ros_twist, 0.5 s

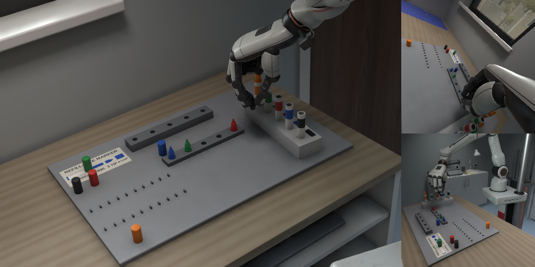R 623 147 145, 5 6 -100, 56 82 8, 5, tips 21 53 177, 34 78 179, 9 79 178, -15 57 90, -31 56 81. Base. Camera -476 557 858, 80 -20 -56, -30 -95 -9

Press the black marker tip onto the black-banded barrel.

twist: {linear: {x: -0.116, y: -0.150, z: 0.046}, angular: {x: 0.00, y: -0.01, z: 0.29}}
gripper: {position: 0.000}
thumb: {thumb_x: 0.000, thumb_y: 0.000, thumb_z: 0.000}
index: {index_x: 0.000, index_y: 0.000, index_z: 0.000}
middle: {middle_x: 0.000, middle_y: 0.000, middle_z: 0.000}
ring: {ring_x: 0.000, ring_y: 0.000, ring_z: 0.000}
little: {little_x: 0.000, little_y: 0.000, little_z: 0.000}
cmd_vel: {linear: {x: 0.000, y: 0.000}, angular: {z: 0.000}}
